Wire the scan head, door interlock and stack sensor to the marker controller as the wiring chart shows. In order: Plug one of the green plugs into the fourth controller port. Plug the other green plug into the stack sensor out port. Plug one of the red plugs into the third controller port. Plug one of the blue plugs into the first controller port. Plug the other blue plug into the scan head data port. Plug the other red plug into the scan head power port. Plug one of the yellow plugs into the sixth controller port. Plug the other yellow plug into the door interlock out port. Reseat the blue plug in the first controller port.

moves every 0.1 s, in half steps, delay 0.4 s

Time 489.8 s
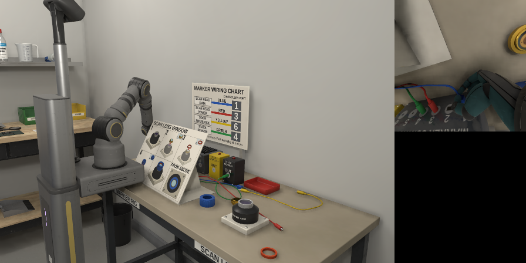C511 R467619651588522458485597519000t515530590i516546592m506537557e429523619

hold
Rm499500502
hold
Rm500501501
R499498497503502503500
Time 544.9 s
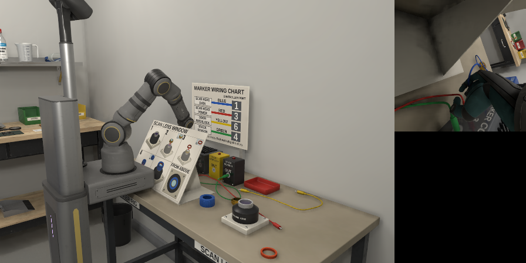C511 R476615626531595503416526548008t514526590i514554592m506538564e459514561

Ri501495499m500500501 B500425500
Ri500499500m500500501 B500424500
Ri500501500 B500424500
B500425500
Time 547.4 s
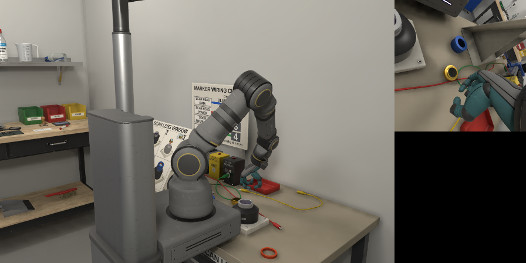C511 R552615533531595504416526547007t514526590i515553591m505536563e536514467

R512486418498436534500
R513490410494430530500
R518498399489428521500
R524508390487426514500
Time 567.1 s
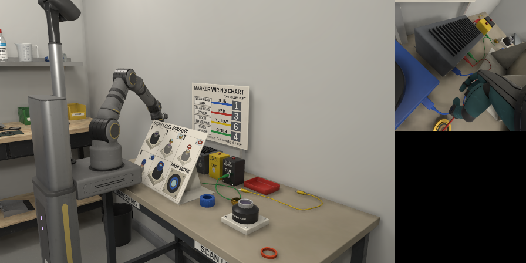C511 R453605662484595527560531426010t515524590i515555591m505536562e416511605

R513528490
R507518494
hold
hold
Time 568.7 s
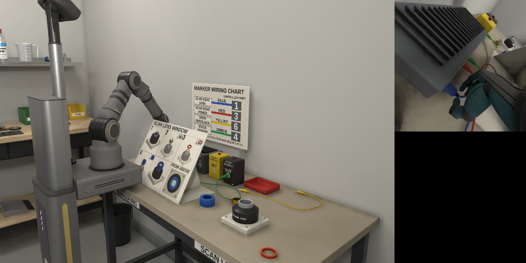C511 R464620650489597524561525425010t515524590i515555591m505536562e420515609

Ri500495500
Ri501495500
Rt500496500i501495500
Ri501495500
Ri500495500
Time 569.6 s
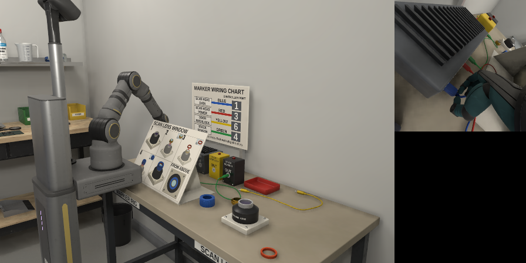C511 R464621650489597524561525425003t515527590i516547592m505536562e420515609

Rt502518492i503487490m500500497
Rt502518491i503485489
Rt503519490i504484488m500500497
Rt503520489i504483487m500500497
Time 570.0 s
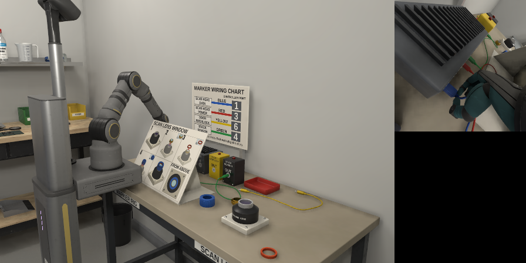C511 R464621650489597524561525425003t514525590i516542592m505536562e420515609

Rt503521488i504483485
Rt503522487i505482484m500500497
Rt503522486i505481483
hold
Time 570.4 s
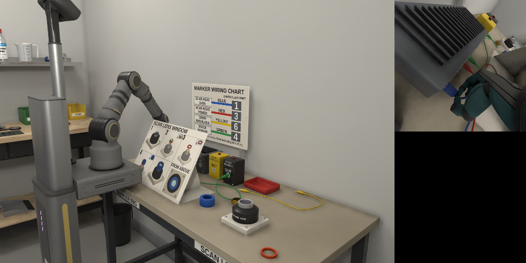C511 R464621650489597524561525425000t515528590i516541591m505536559e420515609

Ri505481482m500500498
hold
R503500503
R503500508
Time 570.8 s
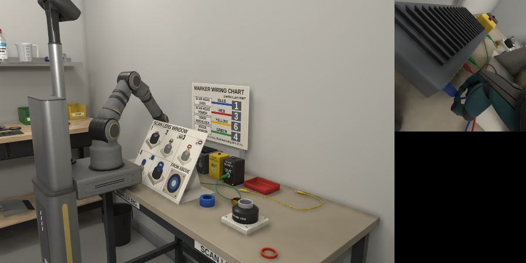C511 R464621650489597524561525425000t514529591i516541592m505536555e420515609

R506500511t503523485m500501499
R511500516
R514500517
R516498518
R515500515
hold
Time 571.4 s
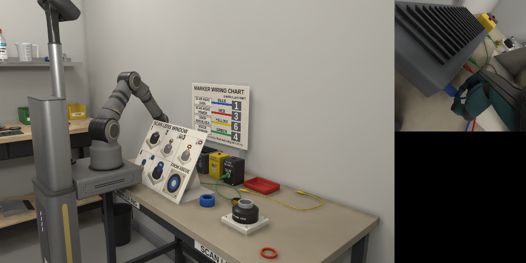C511 R464621650489597524561525425000t514529591i516541592m506537554e420515609

R512500512
R507500509
R502498505
R499500502
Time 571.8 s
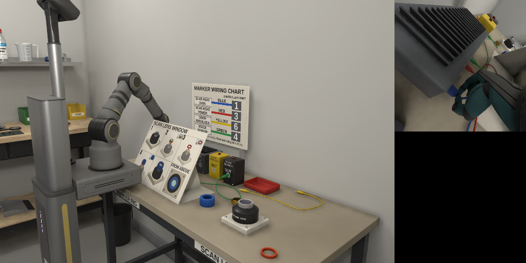C511 R465621651489597523561525425000t513530591i516542592m506537553e421516610

R496500500
R494500499
hold
hold
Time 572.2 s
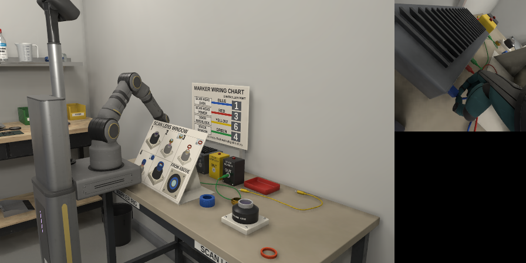C511 R465621651490597524561525425000t512530590i516542592m506537553e421516610

hold
R500500500500500500500
hold
hold
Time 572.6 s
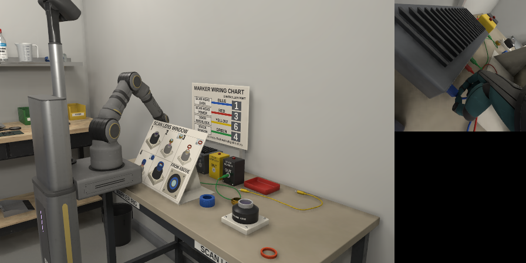C511 R464621651490597524561525425000t513530591i516542592m506537553e420515609

hold
R501500498
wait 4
Rt505519488i505482484
Rt503511494i502492492m500500502
Rt502500499i499506498m500499506
Rt502496500i499511499m500499508
Ri499511500
Rt501495501i499508501m500500504
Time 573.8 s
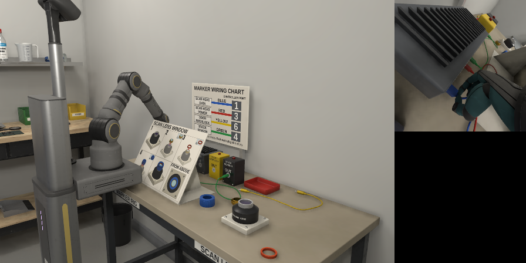C511 R465621651490597524561525425000t513530591i516542592m506537553e420515609

R502498501t500498500i499503500
hold
R501486498i500499500m500500501
R501466494
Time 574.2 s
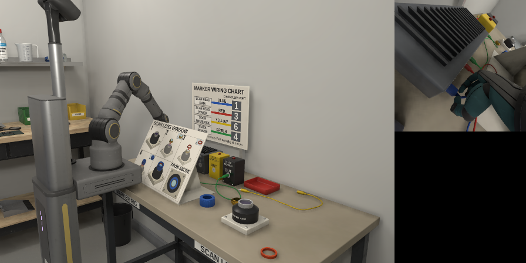C511 R464621651490597524561525425004t514528590i515551591m506536560e420515609

R507440488500492500500
R516418483498478499500
R532412477496460498500
R544420473493442497500
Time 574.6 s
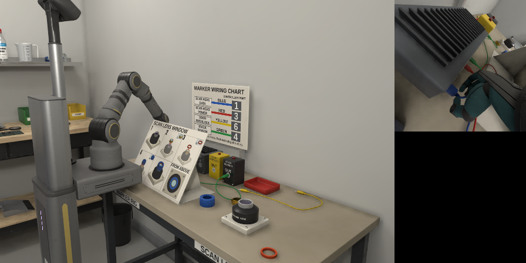C511 R464620651490597524561525425007t514526590i515554591m506536562e420515609

R552432470492430494500
R552442470491424492500
R547448472491422490500
R543452477492422488500
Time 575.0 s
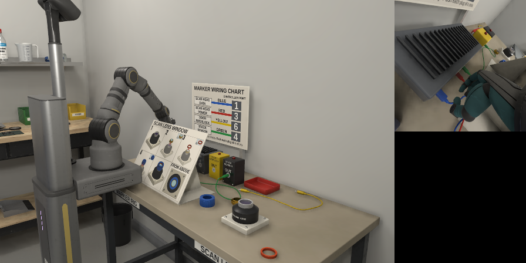C511 R467608649487597522570524433007t514526590i515553591m506536562e418510603

R532462481494436489500
R521474487
R511488494497480497500
hold
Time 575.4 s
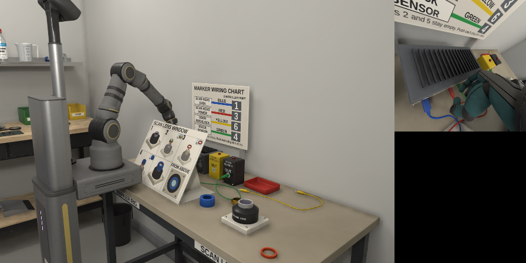C511 R475599644485598511592518465007t514526590i515553591m506536562e417505594

hold
hold
hold
B500498500
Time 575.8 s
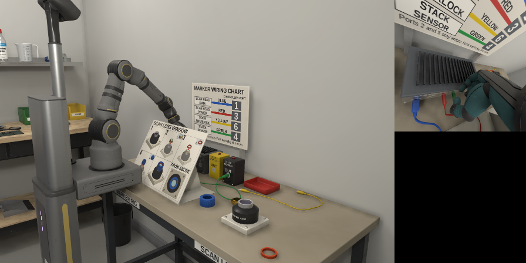C511 R478595642487599506598514486007t514526590i515553591m506536562e416503589

B500491500
B499480499
B498469499
B498459499
B498451499
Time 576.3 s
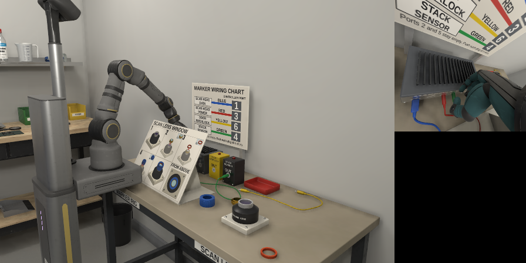C511 R478595642487599505598514487007t514526590i515553591m506536562e416503589

B497443499
B496437498
R501498498 B496432498
B496429498
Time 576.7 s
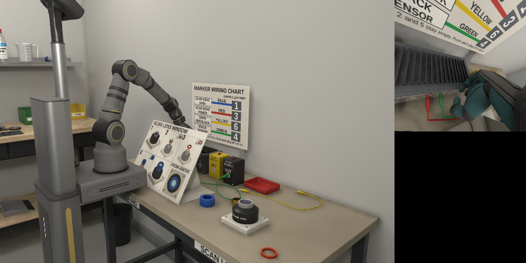C511 R487595631487599505598514487007t514526590i515553591m506536562e423503580

B496428498
B496428498
B497430498
B497434498
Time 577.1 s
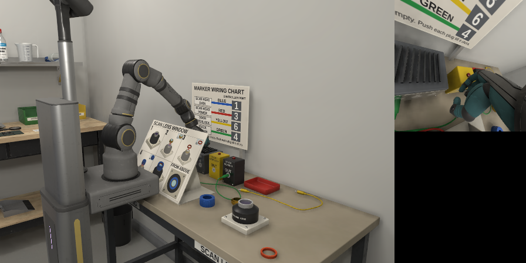C511 R503595609487599505598514487007t514526590i515553591m506536562e438503560

B497440499
B497447499
B498455499
B498465499
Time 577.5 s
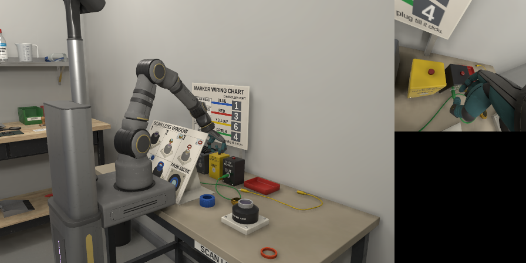C511 R521595585487599506598514486007t514526590i515553591m506536562e456503536

B498475499
B499486499
hold
hold
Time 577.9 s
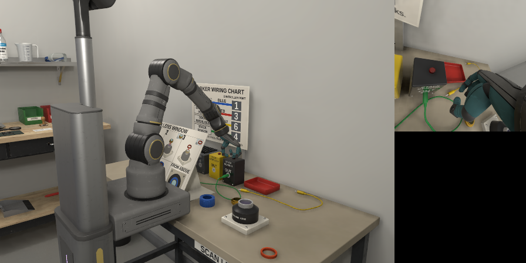C511 R534595568487599506598514486007t514526590i515553591m506536562e470503518

hold
hold
hold
R511508496500476496500
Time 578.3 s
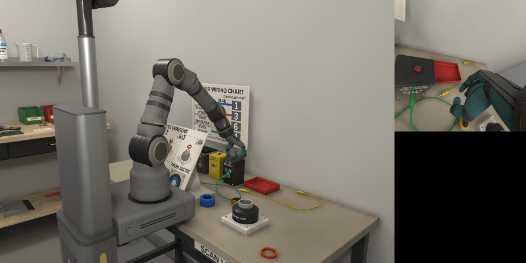C511 R537595564487599506598514486007t514526590i515553591m506536562e474503513

R518518493500454491500
R526528490498434488500
R532536488499426487500
R539546486500422485500
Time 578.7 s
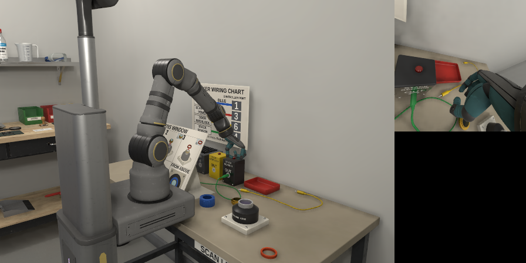C511 R537595564487599506598514486007t514526590i515553591m506536562e474503513

R544556484502422481500
R547564481504424480500
R547566483507424479500
R538560482509424480500
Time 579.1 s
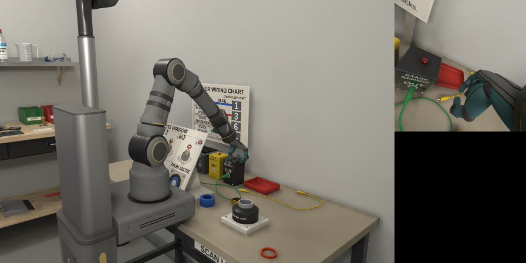C511 R541599563492600501598508519007t514526590i515553591m506536562e475502512

R531552485511424481500
R524550484514424482500
R519552486515430485500
R512552488514446488500
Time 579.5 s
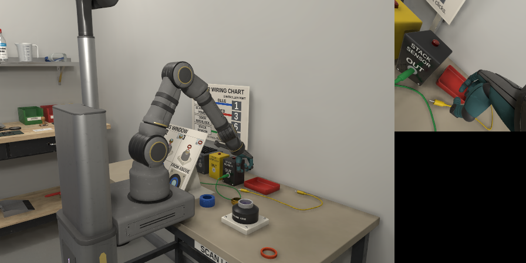C511 R548608561501600501585499553007t514526590i515553591m506536562e481505513

R508548492509464493500
R503536497504480495500
R503524499
R500512500501496498500
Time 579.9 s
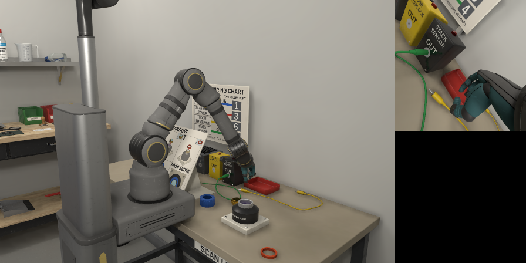C511 R553617559509599510553486584007t514526590i515553591m506536562e491511514

hold
R500502500
hold
hold
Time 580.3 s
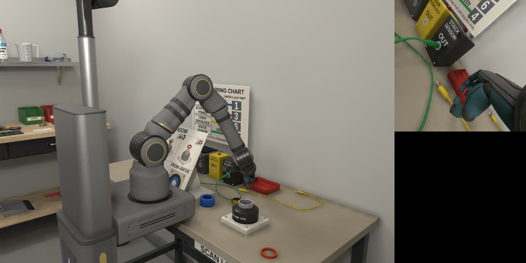C511 R553623558511598514542483589007t514526590i515553591m506536562e498516516

hold
R499514502
R497530503
R497538503
R497536501
R500524500
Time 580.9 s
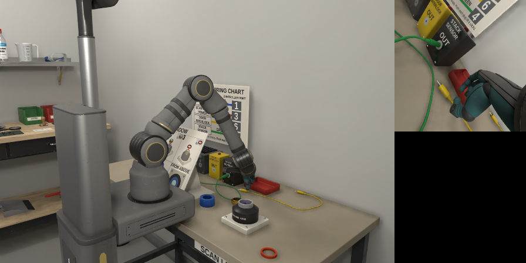C511 R553623558511598514541483589007t514526590i515553591m506536562e498516516

hold
hold
hold
hold
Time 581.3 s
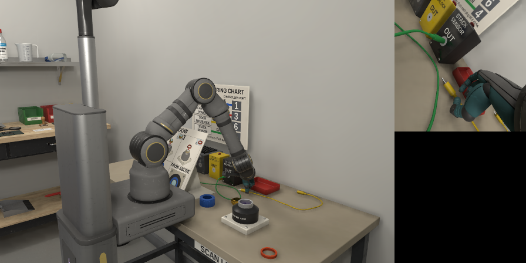C511 R553627559511598514541482589007t514526590i515553591m506536562e500519518

Rt500504500i500495500
hold
hold
Rt500503500i500495500
Ri500495500
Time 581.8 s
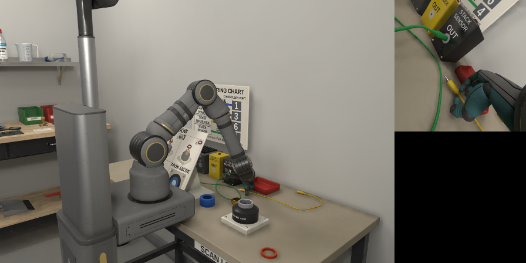C511 R553630559511598514541482589007t514526590i515553591m506536562e501521518

Rt500502500
Rt501502499i501497498
Rt501510494i502490493m500500498
Rt503518488i504483487m500500497
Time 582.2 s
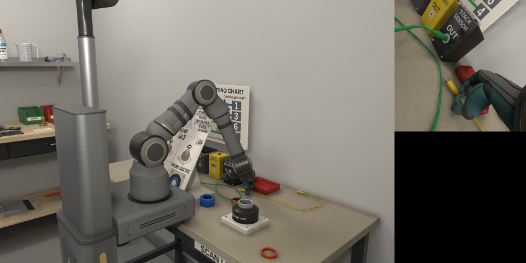C511 R553630559511598514541483589000t514529590i515548592m506536562e501521518

Rt503520487i504482486
R500494500m500500497
R500482500m500500497
R500462500i504482486
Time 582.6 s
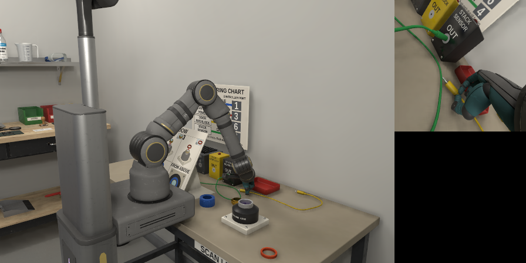C511 R553630559511598514541483589000t515531590i516545591m506536562e501520518

R500438500m500500497
R501434498
hold
R501476498t503520487i504481486m500500498
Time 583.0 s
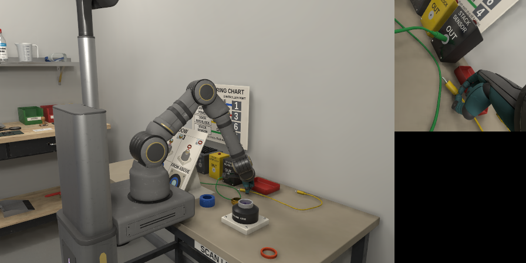C511 R553629559511598514541483589000t515532590i516544591m506536558e501520518

R500492500501500503500
hold
R502498501i505481484m500501499
Rt504521485
